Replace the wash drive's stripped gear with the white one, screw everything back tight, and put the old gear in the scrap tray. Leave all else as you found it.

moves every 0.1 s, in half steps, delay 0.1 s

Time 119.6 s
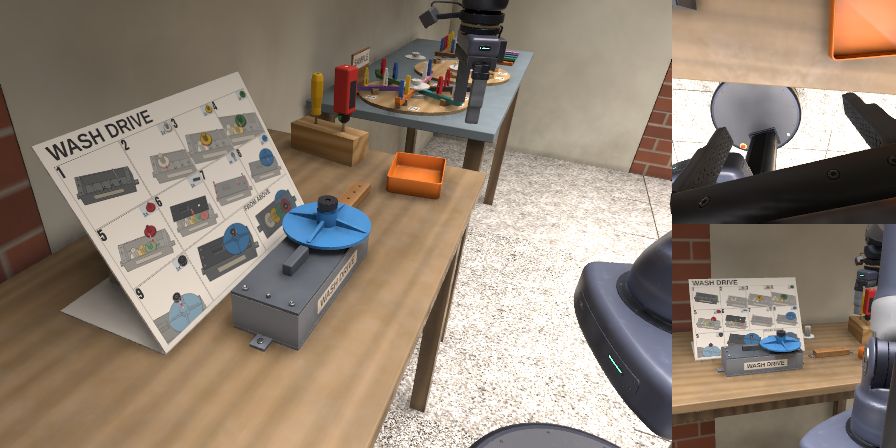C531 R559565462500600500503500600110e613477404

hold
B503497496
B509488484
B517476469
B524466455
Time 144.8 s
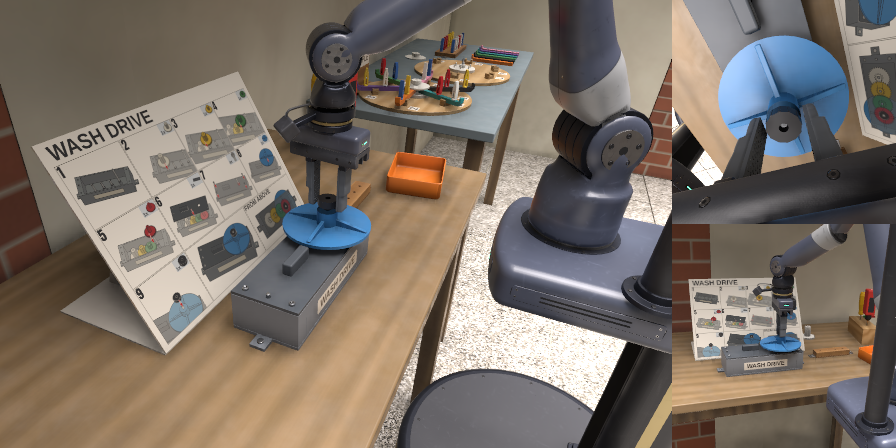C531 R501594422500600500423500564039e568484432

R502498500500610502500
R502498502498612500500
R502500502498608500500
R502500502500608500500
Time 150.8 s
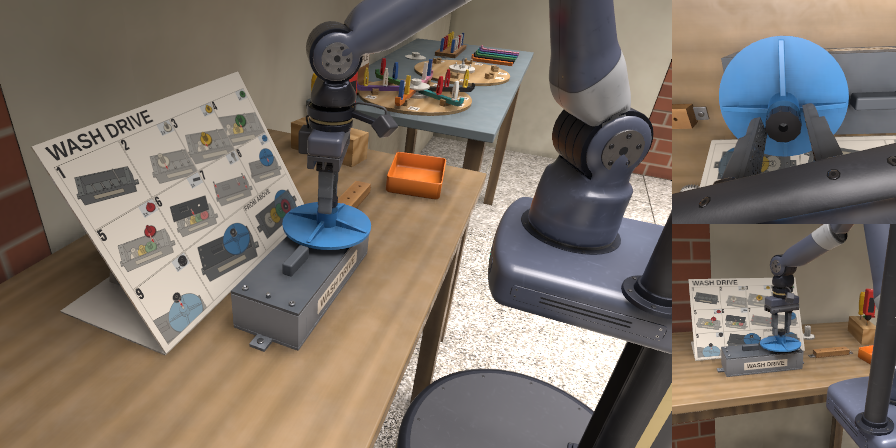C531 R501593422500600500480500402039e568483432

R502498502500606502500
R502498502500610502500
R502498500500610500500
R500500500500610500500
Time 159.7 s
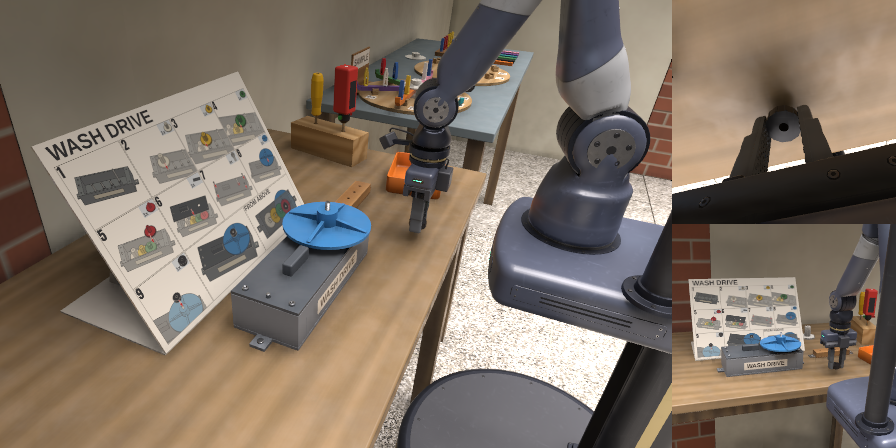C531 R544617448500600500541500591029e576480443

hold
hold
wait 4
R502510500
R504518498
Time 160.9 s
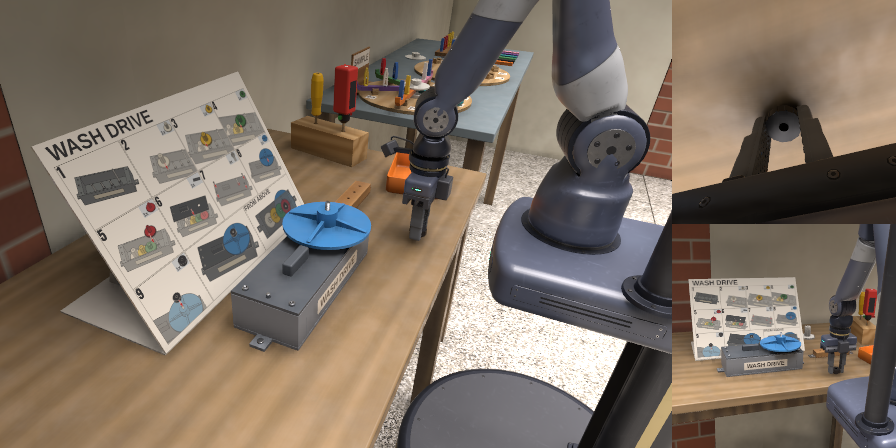C531 R544621448500600500541500591029e570483444

hold
hold
R502502500500500500527
hold
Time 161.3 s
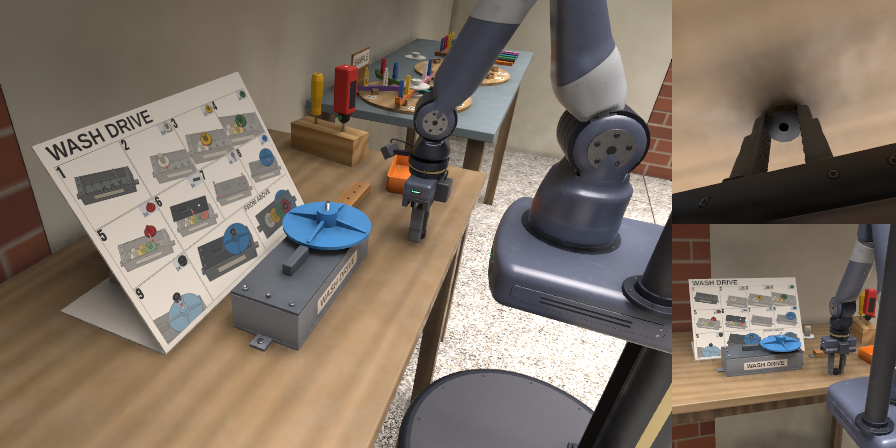C531 R544622448500600500541500591029e570483444

hold
hold
hold
hold
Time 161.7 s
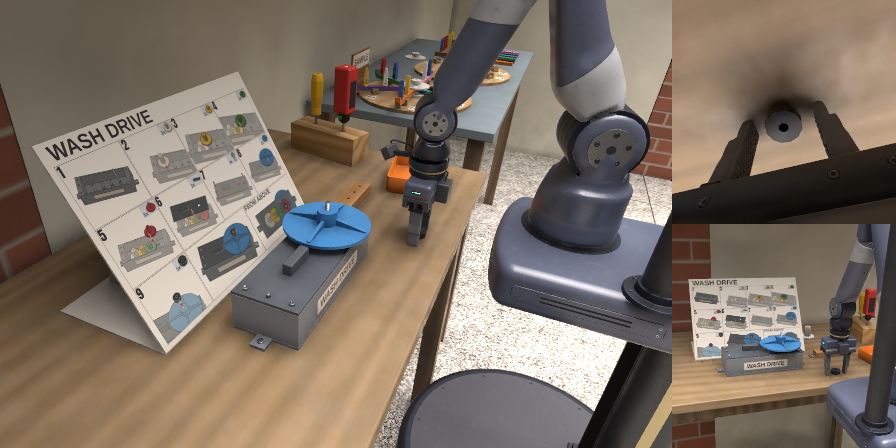C531 R544622448500600500541500591056e569483444

R500496500
R498480500
R494460498500504500500
R484444491500510500500
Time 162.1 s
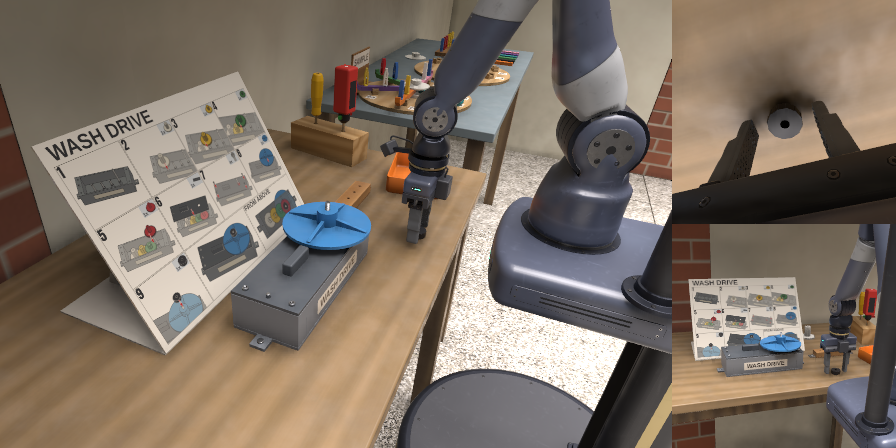C531 R543618448500600500542500591056e574481443

R473436483500514500500
R455432474500522500500
R442432465500530500500
R436438461500534500500
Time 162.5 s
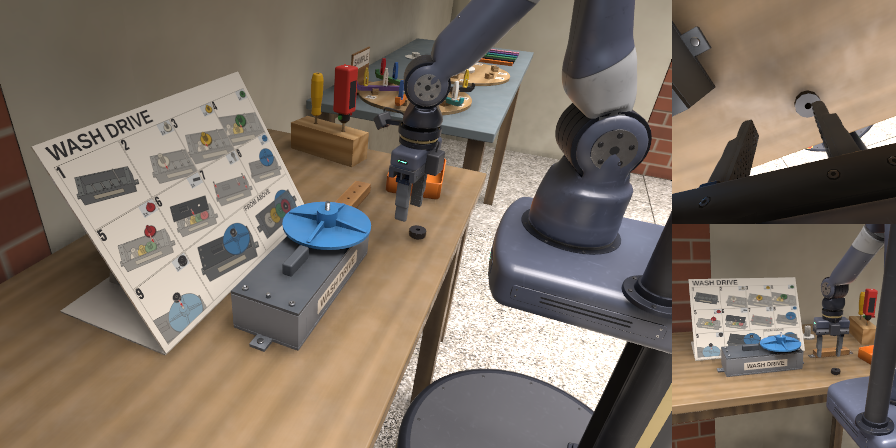C531 R534603442500600500557500582056e585477439

R434446461500534500500
R432452460500536500500
R434458461498534500500
R434462461498534502500
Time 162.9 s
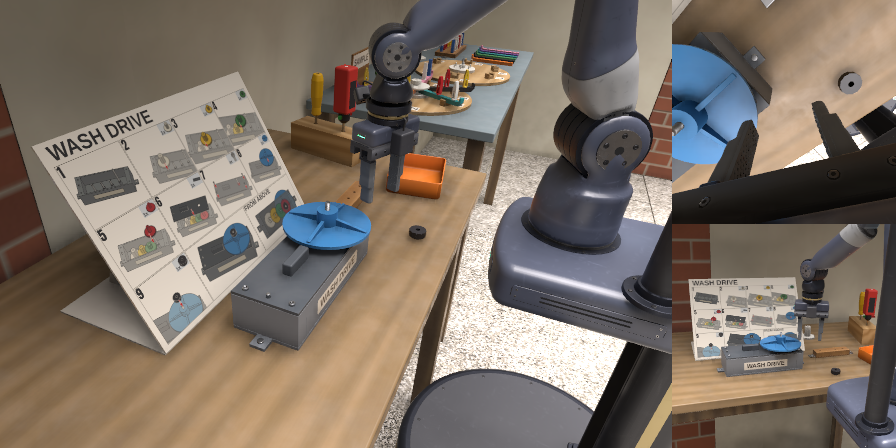C531 R519592433500600500576500565056e583478436

R434468461500534502500
R438478463500532500500
R446492467500528500500
R457510476498522500500
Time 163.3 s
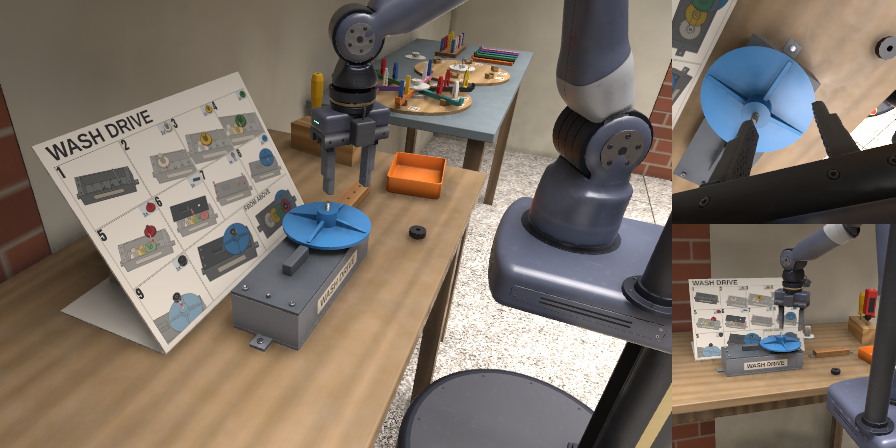C531 R506587424500600501590499544056e575480433

R471528482498516502500
R484542491500510502500
R494548498
R500540500
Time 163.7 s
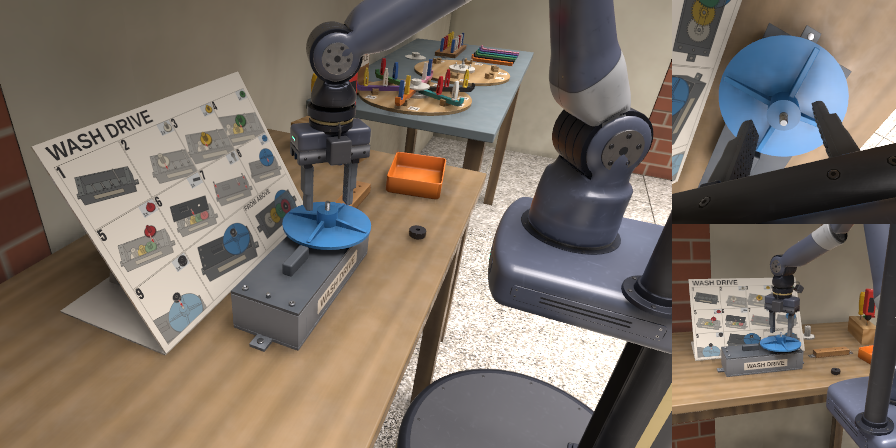C531 R501596422500600500593500537056e567484431

R502526502
R504512502
hold
hold
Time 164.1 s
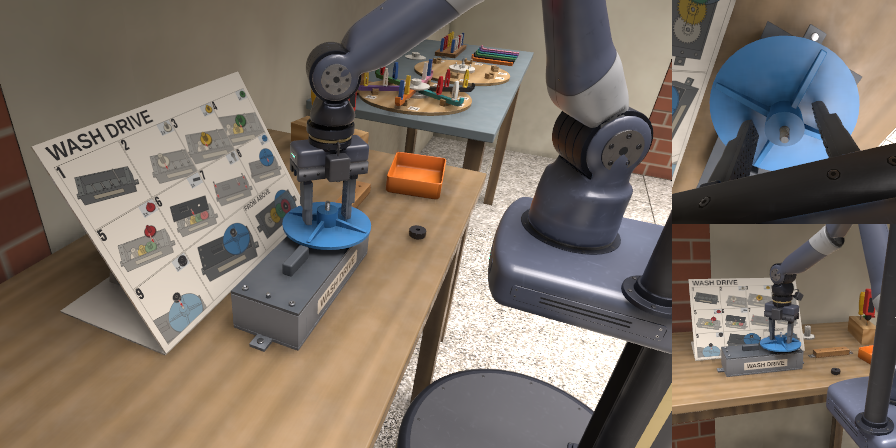C531 R501600422500600500593500537056e565485431

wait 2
R502498500500500500460
R500498500500500500460
R500500502500500500460
R502500502500500500460
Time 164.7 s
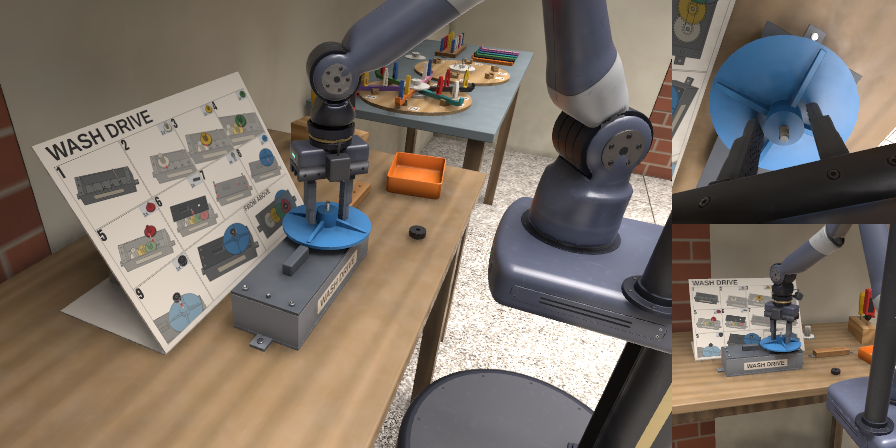C531 R501600422500600500593500537036e564485431

hold
hold
R502496502
R502484502
R502468502
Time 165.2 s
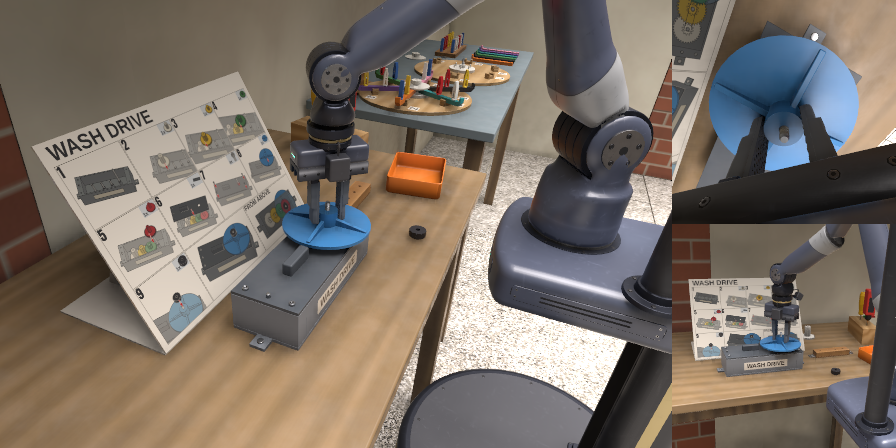C531 R501599422500600500593500537033e565485431

R500454500
R500446500
R502440502
R502438504
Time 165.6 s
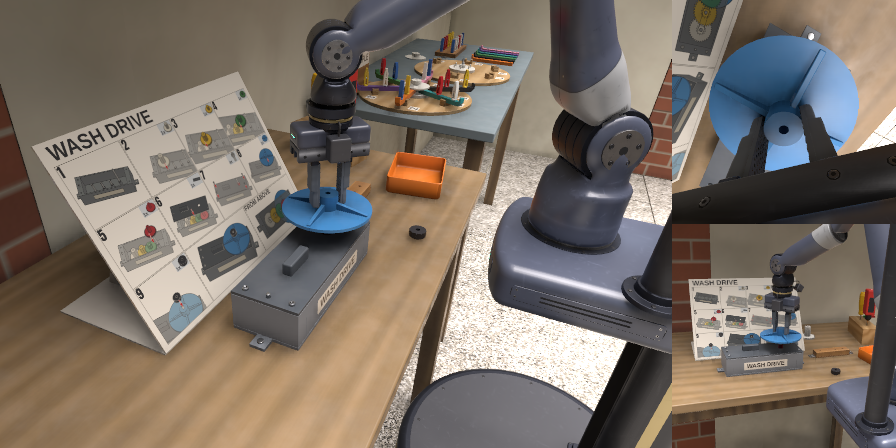C531 R501589422500600500593500537033e571482432

R503448512500498500500
R507460524500494500500
R512476545500488500500
R515490563500484500500
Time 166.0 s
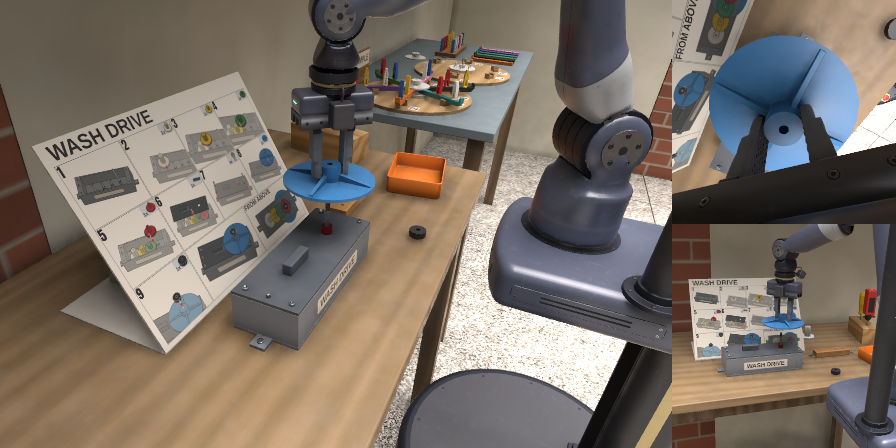C531 R502579425499600500592500540033e577480434

R518508583500480500500
R517520597500476500500
R514528609500472500500
R512530617500470498500
